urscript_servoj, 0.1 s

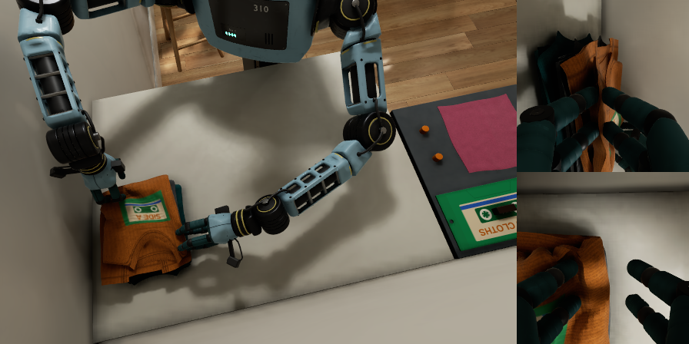R joints 115 35 -123 81 -77 75 12, 573 -237 73, 12 -13 -98, -88 -48 -4, 42, tips 19 -29 131, 19 29 131, -19 30 131, -19 -29 131. L joints 58 29 -64 74 -65 27 -57, 648 -12 76, 46 -85 -26, 13 -22 97, 0, tips 19 5 132, 19 -11 133, -19 -10 132, -19 6 133. Torso joints 559. Base. Camera 675 207 754, -33 -13 -93, -28 96 -4
servoj([2.0033, 0.6033, -2.1438, 1.4213, -1.3448, 1.3167, 0.2177]) # right
rq_move(159) # right
set_thumb([0.019, -0.029, 0.131]) # right
set_index([0.019, 0.029, 0.131]) # right
set_middle([-0.019, 0.030, 0.131]) # right
set_ring([-0.019, -0.029, 0.131]) # right
servoj([1.0123, 0.5067, -1.1155, 1.2998, -1.1331, 0.4743, -0.9913]) # left
rq_move(255) # left
set_thumb([0.019, 0.005, 0.132]) # left
set_index([0.019, -0.011, 0.133]) # left
set_middle([-0.019, -0.010, 0.132]) # left
set_ring([-0.019, 0.006, 0.133]) # left
set_torso([0.559])
set_base([0.000, 0.000, 0.0000])

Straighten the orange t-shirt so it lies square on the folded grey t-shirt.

servoj([1.9966, 0.5901, -2.1410, 1.3979, -1.3372, 1.3273, 0.2060]) # right
rq_move(158) # right
set_thumb([0.019, -0.030, 0.132]) # right
set_middle([-0.019, 0.029, 0.131]) # right
servoj([1.0121, 0.5064, -1.1151, 1.2998, -1.1330, 0.4742, -0.9922]) # left
set_thumb([0.019, -0.027, 0.108]) # left
set_index([0.019, 0.035, 0.095]) # left
set_middle([-0.019, 0.033, 0.096]) # left
set_ring([-0.019, -0.037, 0.093]) # left
set_base([0.000, 0.000, 0.0001])
